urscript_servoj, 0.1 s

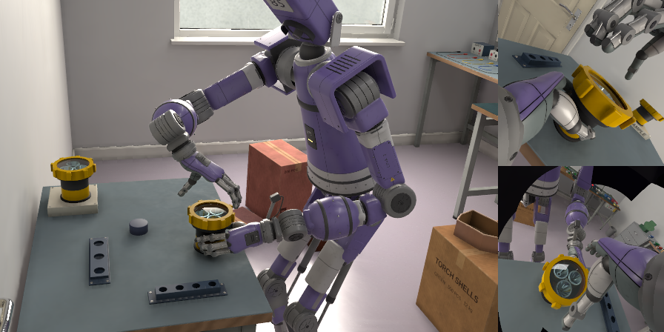R joints 85 5 -67 75 96 -94 -75, 401 95 148, -3 -2 -100, -78 62 1, 96, tips 15 -30 113, 21 124 113, 4 124 114, -13 124 110. L joints -8 13 -10 113 38 -5 47, 391 90 42, 55 -79 -28, -82 -57 0, 81, tips 16 0 124, 21 -100 126, 4 -92 125, -12 -91 122. Torso joints 465. Base. Camera 880 1245 794, -42 -82 -40, -90 43 6
servoj([1.4869, 0.0893, -1.1683, 1.3083, 1.6752, -1.6415, -1.3047]) # right
rq_move(0) # right
set_thumb([0.015, -0.030, 0.113]) # right
set_index([0.021, 0.124, 0.113]) # right
set_middle([0.004, 0.124, 0.114]) # right
set_ring([-0.013, 0.124, 0.110]) # right
servoj([-0.1458, 0.2209, -0.1825, 1.9785, 0.6704, -0.0830, 0.8170]) # left
rq_move(39) # left
set_thumb([0.016, 0.000, 0.124]) # left
set_index([0.021, -0.100, 0.126]) # left
set_middle([0.004, -0.092, 0.125]) # left
set_ring([-0.012, -0.091, 0.122]) # left
set_torso([0.465])
set_base([0.000, 0.000, 0.0000])

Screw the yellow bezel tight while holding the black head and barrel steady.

servoj([1.5085, 0.0446, -1.1873, 1.2444, 1.6947, -1.7265, -1.4624]) # right
set_middle([0.004, 0.123, 0.114]) # right
servoj([-0.1459, 0.2191, -0.1826, 1.9783, 0.6700, -0.0849, 0.8169]) # left
rq_move(120) # left
set_thumb([0.017, -0.029, 0.123]) # left
set_index([0.021, -0.088, 0.128]) # left
set_middle([0.004, -0.085, 0.124]) # left
set_ring([-0.012, -0.093, 0.122]) # left
